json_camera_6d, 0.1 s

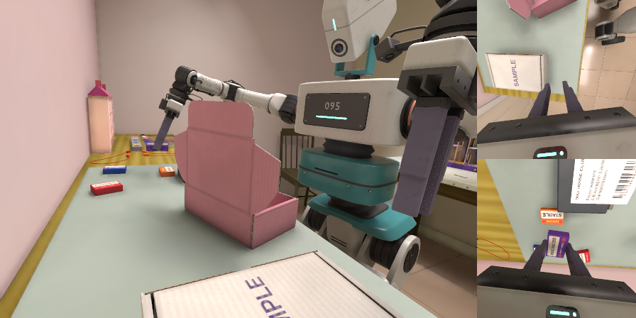R -286 -49 862, -42 91 9, 29 22 -93, 48. L 207 52 289, -20 97 11, 80 10 59, 32. Base. Camera 1072, 6 -98 -21
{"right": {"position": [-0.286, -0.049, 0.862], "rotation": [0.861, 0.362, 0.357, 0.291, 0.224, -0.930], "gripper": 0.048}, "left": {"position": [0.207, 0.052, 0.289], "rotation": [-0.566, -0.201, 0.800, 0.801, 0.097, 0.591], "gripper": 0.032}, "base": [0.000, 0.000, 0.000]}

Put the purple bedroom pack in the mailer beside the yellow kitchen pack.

{"right": {"position": [-0.241, -0.035, 0.816], "rotation": [0.844, 0.340, 0.415, 0.358, 0.221, -0.907], "gripper": 0.042}, "left": {"position": [0.207, 0.053, 0.289], "rotation": [-0.566, -0.201, 0.800, 0.801, 0.097, 0.591], "gripper": 0.032}, "base": [0.000, 0.000, 0.000]}
